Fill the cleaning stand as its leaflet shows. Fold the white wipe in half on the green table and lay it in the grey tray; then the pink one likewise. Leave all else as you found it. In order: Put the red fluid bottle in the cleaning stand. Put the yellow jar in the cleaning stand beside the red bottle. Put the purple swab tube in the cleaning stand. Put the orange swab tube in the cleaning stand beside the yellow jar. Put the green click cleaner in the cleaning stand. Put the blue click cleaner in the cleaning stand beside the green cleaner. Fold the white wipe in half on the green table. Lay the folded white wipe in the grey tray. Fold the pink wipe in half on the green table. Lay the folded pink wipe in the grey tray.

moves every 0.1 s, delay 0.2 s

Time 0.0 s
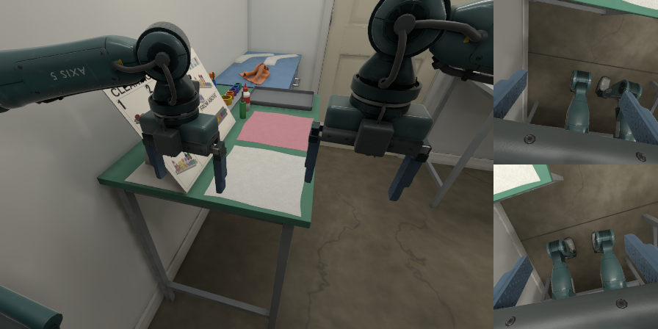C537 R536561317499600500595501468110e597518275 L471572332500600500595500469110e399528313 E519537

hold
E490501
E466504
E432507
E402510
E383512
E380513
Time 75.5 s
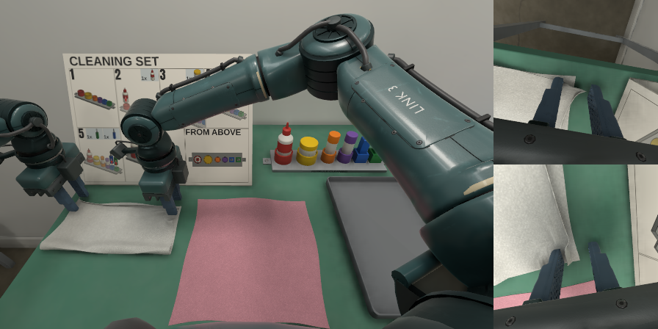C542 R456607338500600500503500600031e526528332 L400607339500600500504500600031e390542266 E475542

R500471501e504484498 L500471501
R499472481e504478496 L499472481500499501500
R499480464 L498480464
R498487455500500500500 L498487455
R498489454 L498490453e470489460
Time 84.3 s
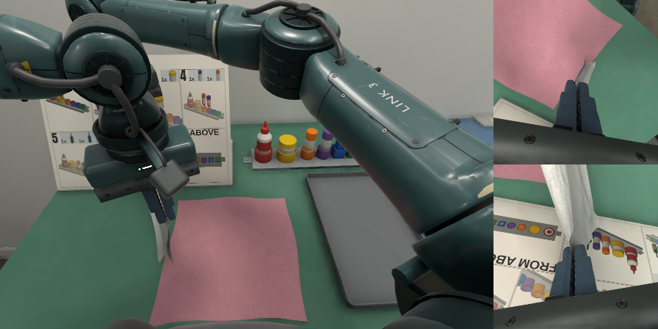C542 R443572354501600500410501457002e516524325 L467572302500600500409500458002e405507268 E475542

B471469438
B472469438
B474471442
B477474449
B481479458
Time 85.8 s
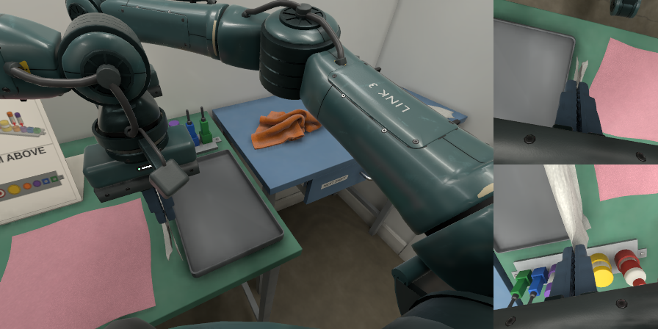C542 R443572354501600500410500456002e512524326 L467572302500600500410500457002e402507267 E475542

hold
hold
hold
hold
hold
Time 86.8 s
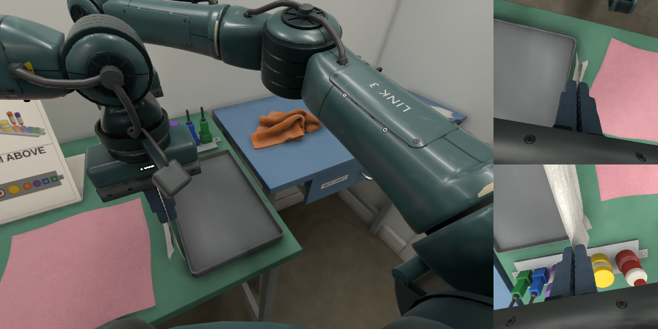C542 R446574355501600500410501456002e516525328 L470574303500600500410500457002e406509270 E475542

R532532514 L533532514
R532534515e528514510 L532534514
R531534515e528512507 L532534514
R531533514e526513506 L531533514
R528529513 L528530513
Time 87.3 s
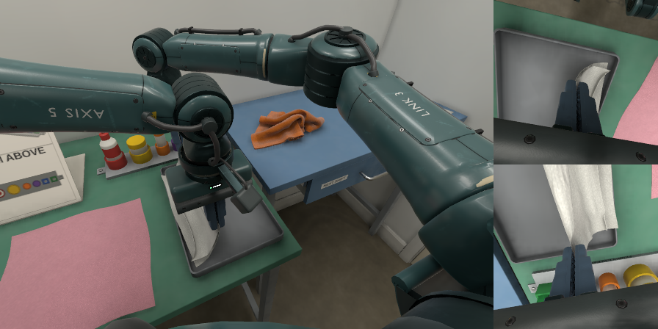C542 R462591363501600500410501456002e532533334 L487591311500600500410500457002e423519281 E475542

R524525512 L525525512
R519519510500500500500 L519520509
R514514507 L514514507
R508507503 L508507504
hold
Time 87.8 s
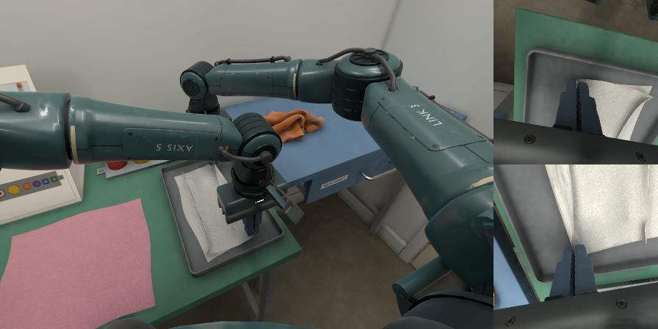C542 R476605369501600500410501456002e542539336 L501606318500600500410500457002e437528286 E475542

hold
hold
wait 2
R500502500499500500527 L500500500500499500527
hold
L500500500500500500500
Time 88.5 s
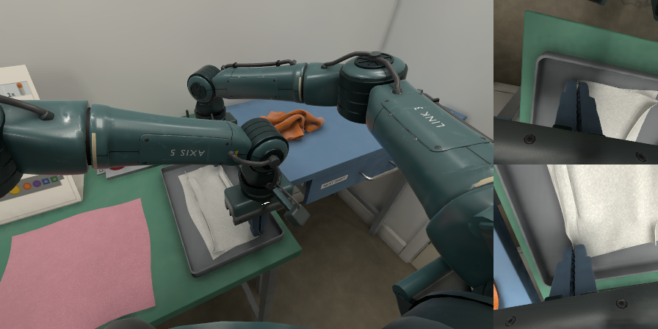C542 R477606370500600500410500456003e543539336 L502606318500600500410500456003e438529286 E475542

R499499500 L500500500
hold
hold
R500498500 L500498500
R500488500 L500489500
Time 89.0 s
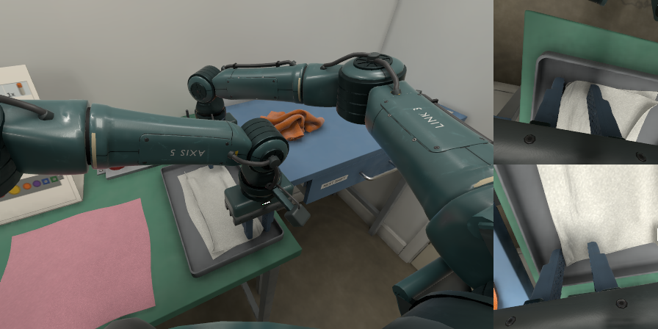C542 R477606370500600499410500456029e542540336 L502606318500600500410500456029e438529286 E475542

R500477500 L499477499
R499467497501503500500e501483500 L494467495500503500500
R497464494501506500500e500479499 L487464490500506500500
R495475488500511500500 L475475480500511500500
R494490481500515500500 L464490472500515500500
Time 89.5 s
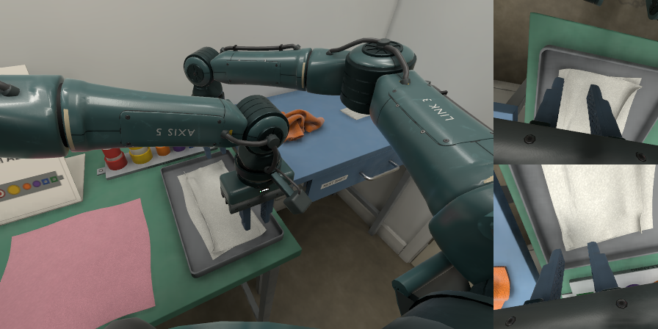C542 R476591368500600500408500462029e543532336 L498591314500600501407501463029e433521284 E475542

R494498478500517499500 L459497469499517500500
R494498477500518500500 L459499469499518500500
R493499476500518500500 L458499471499518500500
R493499475500518500500 L458499472500518500500
R493499473500518500500e499493499 L458500473500518500500
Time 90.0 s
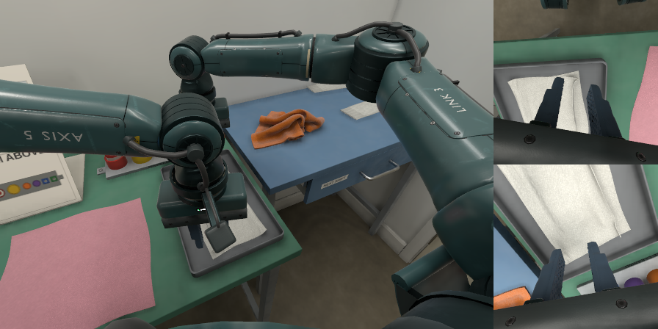C542 R473589356500600500400500491029e544530335 L478589299501600500400501491029e409516275 E475542

R494498472500518500500 L458500474499518501500
R494499471500518500500 L459499476499518501500
R494499470500518500500 L459499477499518500500
R494499469500518500500 L459499478500517500500e465502460
R493499468500517500500 L459499479500517500500
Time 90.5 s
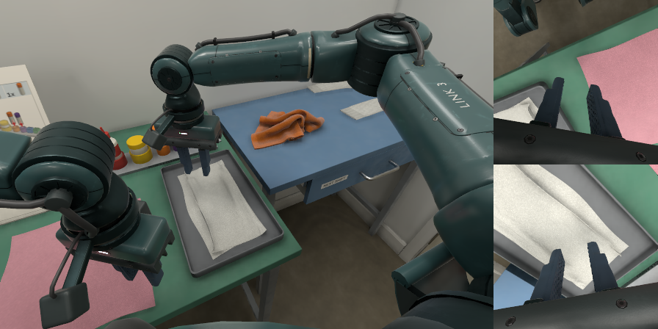C542 R469589340501600500403501525029e543527335 L455589285501600500403501526029e387518258 E475542

R492499467500517500500 L460498481499518501500
R492498465500518500500e489490497 L461498482499518501500
R492498464500518501500 L462499483500518500500
R491499463500518501500 L462499483500518500500
R490499463500518500500 L462499484500518500500
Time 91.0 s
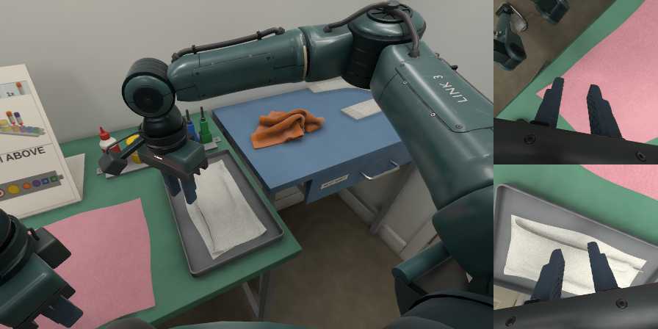C542 R465588322500600500417500555029e538523334 L433588275501600500417500556029e371522233 E475542

R489498462500518500500 L463498486500518501500
R488498461500518500500 L464498487500518501500e494508457
R487499461500518500500 L465499487499518500500
R487499461500517500500 L468499488499517500500
R488499463500516501500e475492489 L471499490500515500500
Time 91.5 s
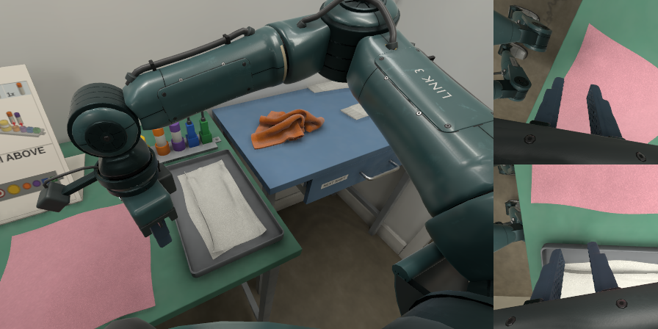C542 R459587300500600500440500580029e526520330 L412587266501600500441500581029e366529207 E475542

R490499472500512501500e480492490 L478499493500512501500
R493499482499508500500 L485499495500509501500
R496500491499504500500 L493500498
hold
hold
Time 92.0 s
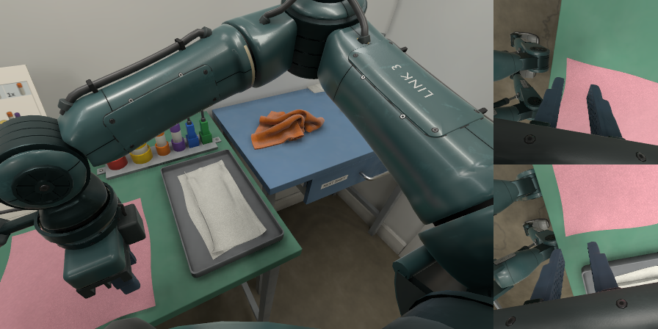C542 R454587287500600500457500590029e516517326 L402587263500600500458500591029e367533196 E475542

hold
R501509499500501500500 L501509500
R501519497 L503519500500501500500
R502528496500501500500 L505528499
R502533496 L506533499500501500500
R502532496501501500500e491514499 L504532499
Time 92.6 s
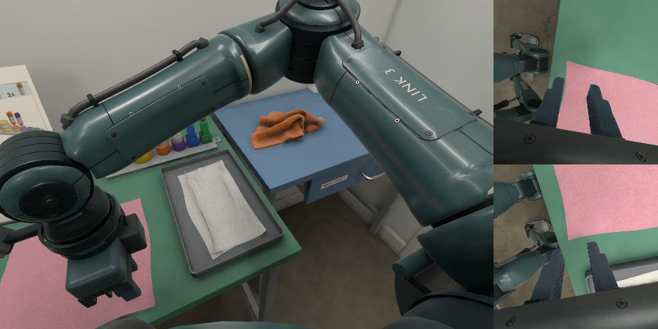C542 R455593286500600500458500591029e514521326 L403593263500600500458500591029e367534198 E475542

R501527497e493510499 L502527499501501500500
R500521499e496509500 L501521500
R500516500 L501516500
R500508500 L500508500
R500503500
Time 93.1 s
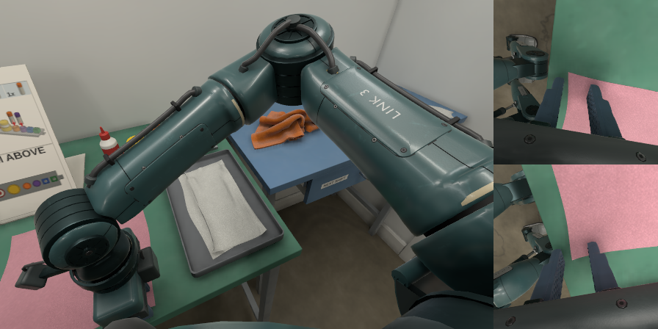C542 R455607285500600500459500591029e511527326 L405608262500600500460500591029e366538200 E475542

hold
hold
R500503500499500500471 L500502500499500500471
R500502500
hold
hold
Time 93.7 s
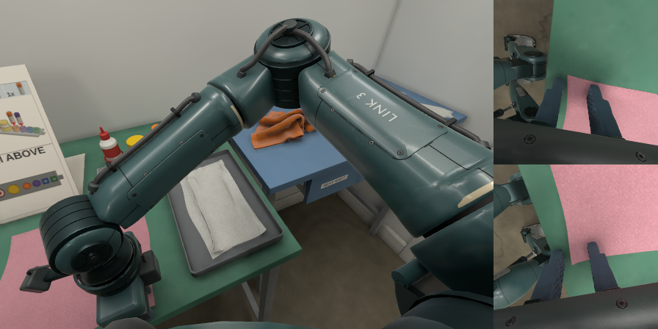C542 R455608285499600501459499591018e511527326 L404608262499600500460499591029e366537200 E475542

hold
hold
hold
R503505500 L500501498
R503503500 L500500498
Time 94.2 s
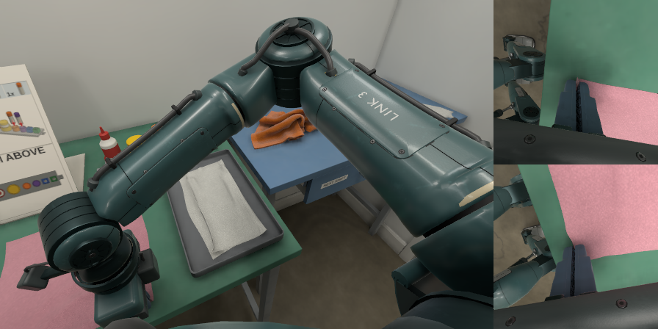C542 R454607285499600500459499591001e511527326 L404608263499600501460499591002e366537200 E475542

R503501500 L500497498
R503497500 L500493499
R502493500 L500490500
R501494500 L500493500
hold
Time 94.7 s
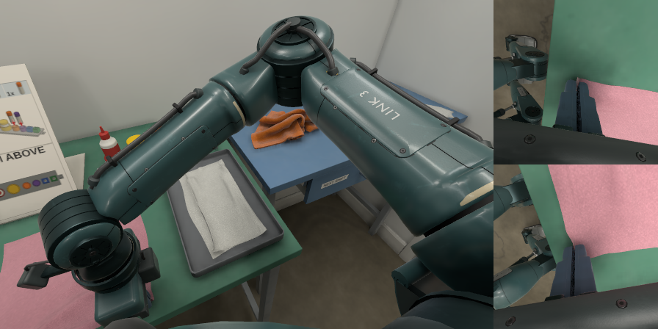C542 R455605285499600500459500591001e512526326 L405606262500600500460500591002e366537199 E475542

hold
hold
R499492503 L498491503
R497482507 L496482507e500491503
R494475515 L494475514
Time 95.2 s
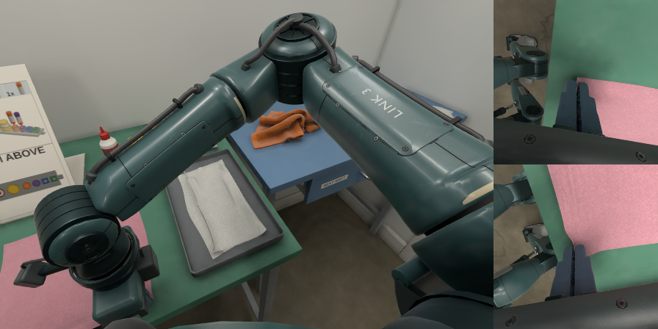C542 R455604285500600500459500591001e513525327 L404604263500600500460500591002e366537200 E475542

R492472521 L491472521
R489474529 L488474528
R486477533 L486477533
R486481533 L486481533
R487484529e500494498 L487483530
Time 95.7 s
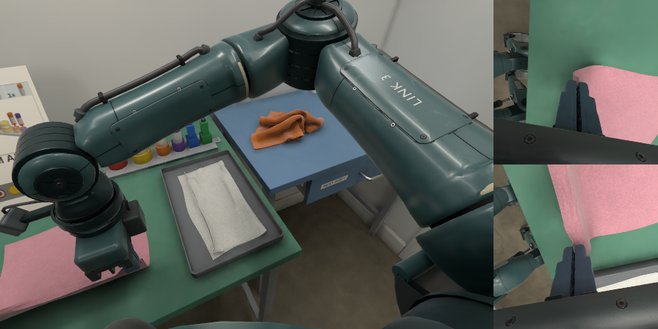C542 R450590298499600500459500591001e517521328 L399590275500600500460500592002e366531208 E475542

R490488522 L490487523e502490515
R494491515501500499500 L494492515
R498496508 L497496507
R499499502
hold
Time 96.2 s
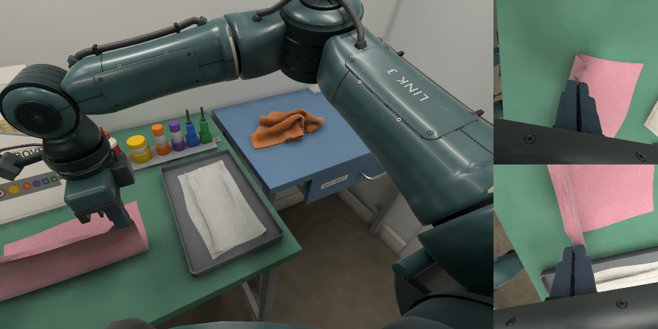C542 R445583308500600500459500591001e517519327 L395584286500600500460500591002e367526217 E475542

hold
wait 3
L499501500
hold
hold
hold
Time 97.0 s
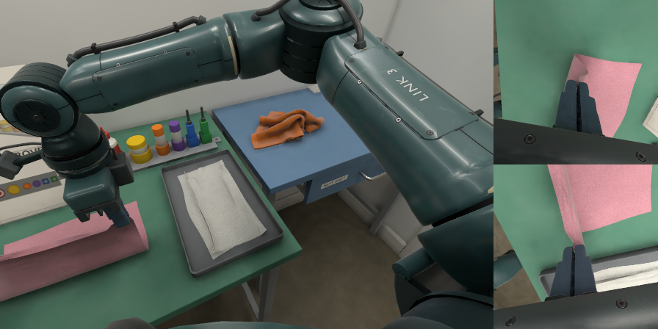C542 R445584308500600500459500591001e516519327 L394584286500600500460500592002e367527217 E475542

R495506510 L496506507500499500500
R490513520500499500500 L491513516500498500500
R485521530500497500500 L486520526500497500500
R480525537500496500500 L483525531500497500500
R479527538500496500500 L481527532500497501500
R480527536500497500500e482522493 L482527531501497501500
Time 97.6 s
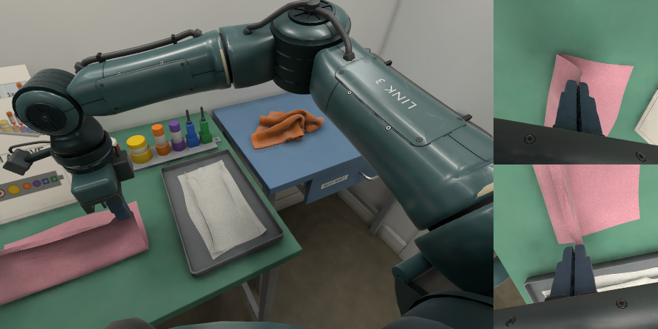C542 R438592321500600500456500590001e512527327 L389592296500600499456501590002e368529225 E475542

R484526529e482517491 L486526526501498500500
R488524521501499500500e485517492 L489525520e506507520
R492520515e489516494 L492521514e505506516
R495516510 L495516510
R497510505 L497510505
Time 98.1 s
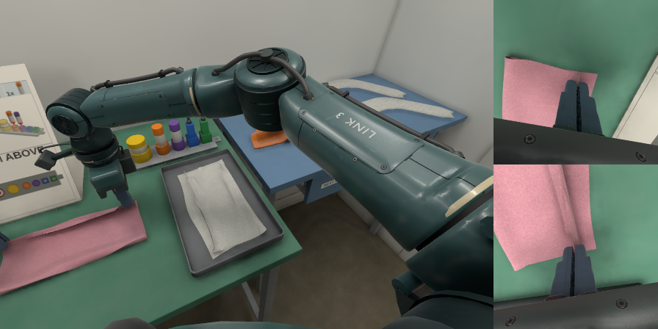C542 R431605335501600500453501588001e503537322 L382606309500600500454500589002e371533237 E475542

L499503501500499501500
R500503501
L499500500500500500500
hold
hold
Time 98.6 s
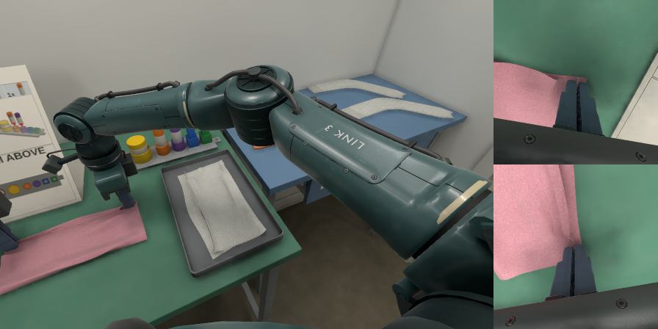C542 R430607336500600500453500588001e502539322 L381608310500600500453500588002e371535239 E475542

R501501501500500500530 L500499500500500500529
R501499500
R501498500 L500499500
hold
L500499500
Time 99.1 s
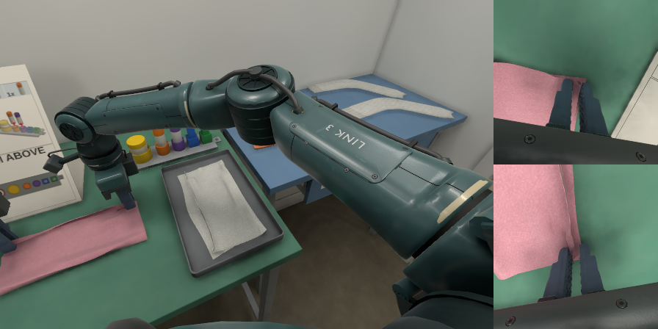C542 R430607336500600500453500588020e502538322 L381608310500600500453500588019e371535238 E475542

R499499501 L499500502
R495499508 L495500509
R491499515 L491499518
R490496518 L489494521
R492489515 L491488518
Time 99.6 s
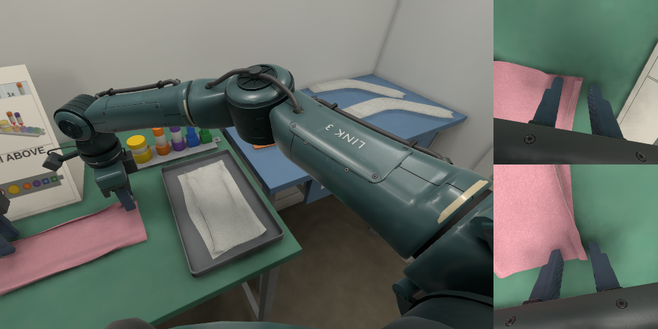C542 R429606339500600500453500588031e499540320 L379607313500600500453500588031e373535242 E475542

R499478499 L499477501
R508472481e518474513 L508469482
R516476466501501500500 L515474464
R521485456500502500500 L520485455500501500500
R522490453 L520490452
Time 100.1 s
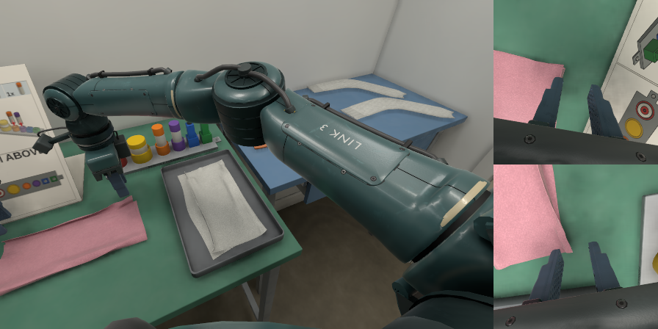C542 R430595335500600501453500588031e503532322 L380595310500600501453499588031e371530236 E475542

R520491455500501500500e519484508 L519490455499501500500e492495462
R516493465e512486504 L516493465e496495472
R511495476499501500500 L511496476499501499500
R506498489 L505498488
L502499496
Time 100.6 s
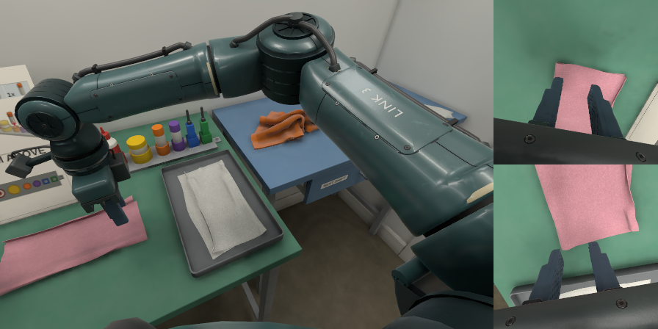C542 R439591316500600501455499589031e512524326 L389591291499600501455499589031e367528219 E475542

R500500500
L500501500500500500500
hold
hold
hold
R499501500
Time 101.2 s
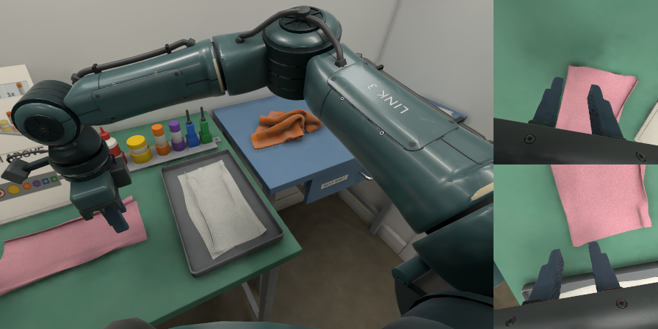C542 R440590314500600500455500589031e513524326 L390591289500600500455500589031e367529218 E475542

hold
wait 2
R503511501 L502511501
R506524502 L503524501
R506532503 L503532501
R506533503500499500500 L503534501
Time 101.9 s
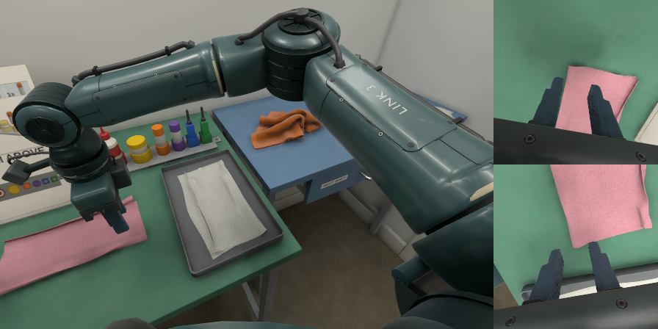C542 R441596314500600500455500590031e513527327 L390596289500600500455500589031e367530219 E475542

R504528501e501512502 L502529500
R501521500e499507500 L501521500
R500511500 L500510500
hold
hold
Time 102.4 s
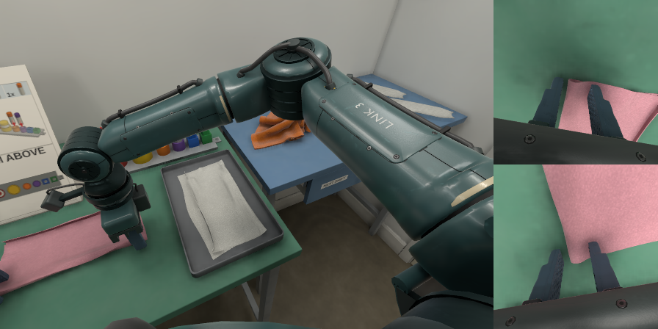C542 R442608315500600500455500589031e513533328 L391608289500600500455499589031e366535221 E475542

R500503500499500499469 L500503499499500500469
R500502500 L500502500
L500502499
R501502499500500500500
hold
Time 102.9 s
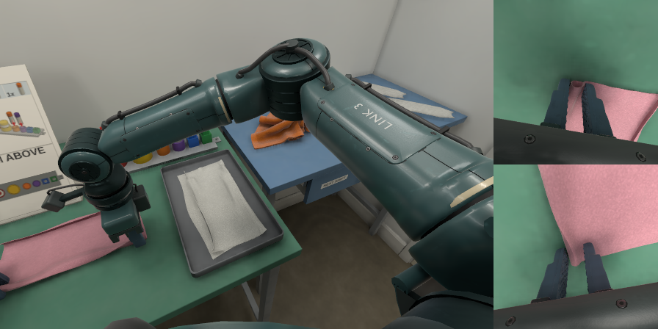C542 R442608315500600500455500589011e513533328 L391608289499600500455499590009e366534221 E475542

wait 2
R501505501 L499503499
R501504501 L499501499
R501501501 L499499499
R501498501 L499494499
R502495499 L499490499
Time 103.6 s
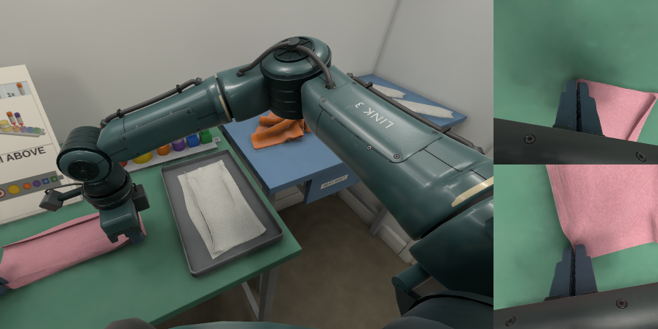C542 R442606315499600501455499589002e513532328 L391608289500600500455500590002e367534221 E475542

R501495499
R500497500 L500498500
hold
hold
R500488500 L500488500
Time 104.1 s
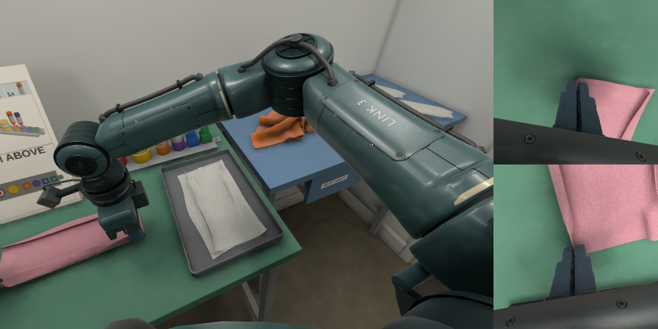C542 R442605315500600500455500589002e513531328 L391605289500600500455500589002e367533221 E475542

R501475502500499500500 L501475500500499500500
R502462508500495500500 L506462498500495500500e501484495
R503455514500491499500 L512455497500490500500
R504455519500487499500 L518455496500486500500
R505460522500484500500e509484500 L523460496499484500500
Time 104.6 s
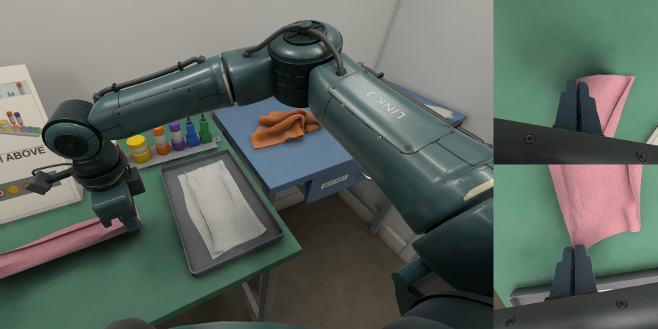C542 R443592317500600500450500587002e516525328 L393592289500600500451500587002e367528219 E475542

R504469524500482500500e506486499 L526468497499482500500
R503477524500482499500 L528477497500482500500
R502484522500482499500 L528485497500482500500
R501489521500482500500 L529488498500482500500
R500492521500482500500 L530491500500482499500
